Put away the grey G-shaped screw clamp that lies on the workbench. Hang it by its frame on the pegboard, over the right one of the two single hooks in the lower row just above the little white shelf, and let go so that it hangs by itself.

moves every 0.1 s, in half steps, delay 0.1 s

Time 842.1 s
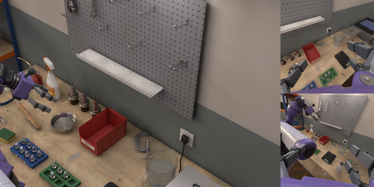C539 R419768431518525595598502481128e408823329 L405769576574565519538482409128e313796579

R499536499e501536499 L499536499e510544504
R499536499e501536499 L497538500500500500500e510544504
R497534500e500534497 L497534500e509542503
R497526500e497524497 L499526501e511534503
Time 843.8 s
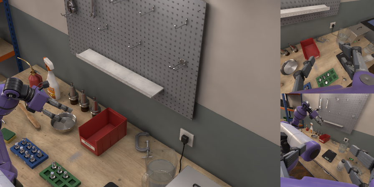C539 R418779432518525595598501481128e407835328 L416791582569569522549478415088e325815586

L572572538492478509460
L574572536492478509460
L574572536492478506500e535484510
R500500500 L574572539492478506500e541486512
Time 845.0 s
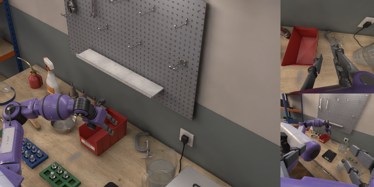C539 R418779432518525595598501481128e407835328 L465838606541583537587477456034e356806593

L574572539497476503500
L572572541496476504500
L570574543494476506500
L564576546492476509500
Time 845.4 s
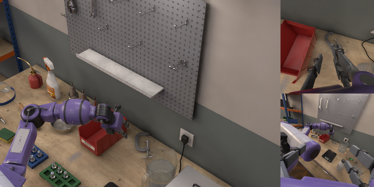C539 R418779432518525595598501481128e407835328 L481854614531586540594479473034e376811594

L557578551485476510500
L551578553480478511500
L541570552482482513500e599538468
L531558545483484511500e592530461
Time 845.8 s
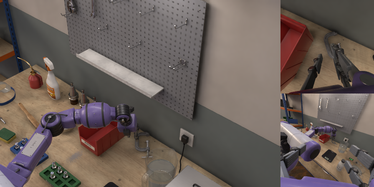C539 R418779432518525595598501481128e407835328 L493871625516593533599486492034e398820590

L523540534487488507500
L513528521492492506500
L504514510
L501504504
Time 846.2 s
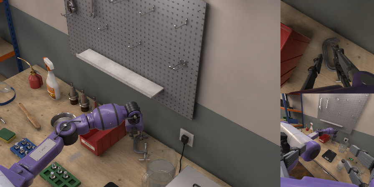C539 R418779432518525595598501481128e407835328 L497879631507597524600492501034e416826582

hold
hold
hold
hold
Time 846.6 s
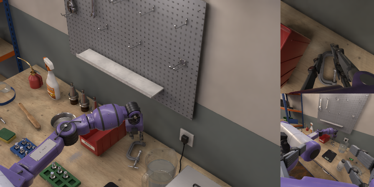C539 R418779432518525595598501481128e407835328 L498879631508597525600492501034e416826581

L496500496497504500504
L490500487494508500500
L483502480492514500500
L479504473486520500500
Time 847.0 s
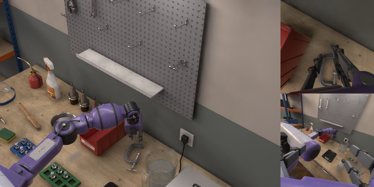C539 R418779432518525595598501481128e407835328 L496879629509597522600492496037e414826583

L474504469483524500500
L473506465483526500500
L473504465483524500500
L476502470483522500500
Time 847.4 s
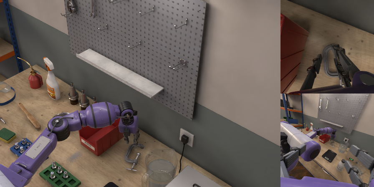C539 R418779432518525595598501481128e407835328 L490881623511599509597491479038e405825588

L483502477489516500500
L490502485492510500500
L494502492494506500500
hold
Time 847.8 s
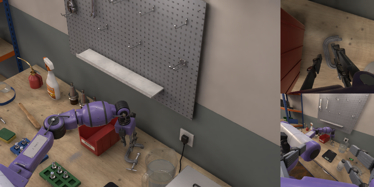C539 R418779432518525595598501481128e407835328 L487881618512599500595489470038e400824590

L500500500
hold
hold
L496510490500502500500
L490520482
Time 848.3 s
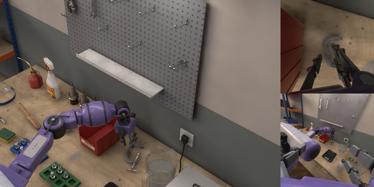C539 R418779432518525595598501481128e407835328 L487881618512599500595489469038e400824590

L491532483501502501500
L499538493500502500500
L503538497
L503532500
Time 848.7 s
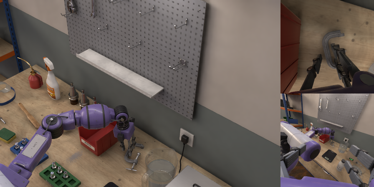C539 R418779431518525595598501481128e407835328 L486887615512599500594489468038e398825591

L500520500
hold
L503508500500500500462
hold
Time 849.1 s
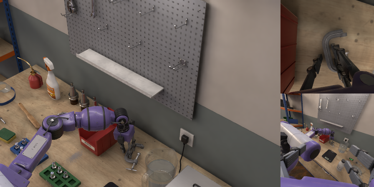C539 R418779431518525595598501481128e407835328 L486891615512599500594489468038e398826591

hold
hold
hold
hold
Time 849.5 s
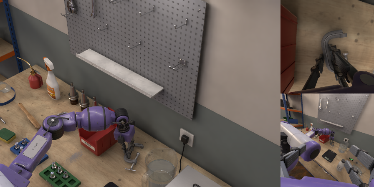C539 R418779431518525595598501481128e407835328 L486891615512599500594489468022e398826591

L501500499
L500490497
L496472493501500499500
L490448490504500496500
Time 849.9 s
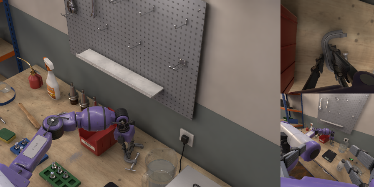C539 R418779432518525595598501481128e407835328 L486891615511599500594489468022e398826591

L484436485507500493500
L481436479508500489500
L484448482510500487500
L489462486507500490500
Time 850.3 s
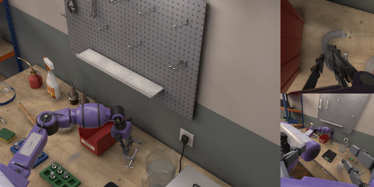C539 R418779432518525595598501481128e407835328 L483879612516598506593487467022e390820593

L493478490503500494500
hold
L499496499
hold
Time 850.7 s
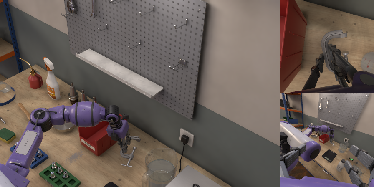C539 R418779432518525595598501481128e407835328 L481874609521597510593484466022e385816594

L500496500
L499488499503500497500
L497474497506502494500
L493452496510506490500
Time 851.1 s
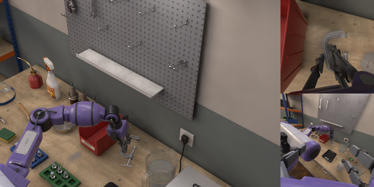C539 R418779432518525595598502481128e407835328 L481873610522597512593483466022e384816594

L489426494517510486500
L483406494521510481500
L479396496522510480500
L477392500524512481500
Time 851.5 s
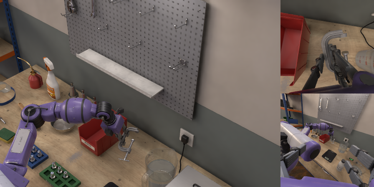C539 R418779432518525595598501481128e407835328 L478857609534591524588479457022e375811594

L479392504525512483500e450482496
L479392507525510483500e456488496
L477392509525508483500e459488496
L476390510525508483500
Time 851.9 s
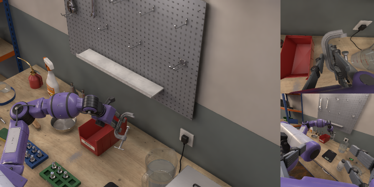C539 R418779432518525595598502481128e407835328 L474833610547580537581477446022e364806593

L479392513525510483500
L479392516525508486500
L479392519527506484500
L482392521527506484500e480500497
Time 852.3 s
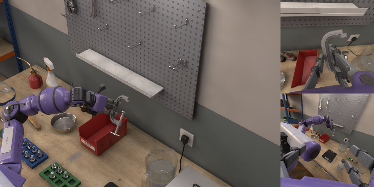C539 R418779432518525595598501481128e407835328 L469810613558565549575481436022e357804592

L483392523528506483500e487502499
L487392527530506484500
L489394531532506484500
L493396533532506484500
